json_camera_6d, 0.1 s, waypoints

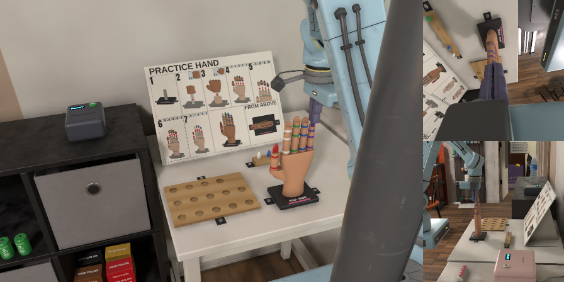R 238 -56 814, 3 88 48, 28 45 -85, 2. Base. Camera 608, -3 -86 -51
{"arm": {"position": [0.238, -0.056, 0.814], "rotation": [0.960, -0.160, 0.228, 0.277, 0.449, -0.850], "gripper": 0.002}, "base": [0.000, 0.000, 0.000]}

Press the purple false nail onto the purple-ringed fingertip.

{"arm": {"position": [0.238, -0.058, 0.813], "rotation": [0.960, -0.159, 0.228, 0.276, 0.450, -0.849], "gripper": 0.000}, "base": [0.000, 0.001, 0.000]}
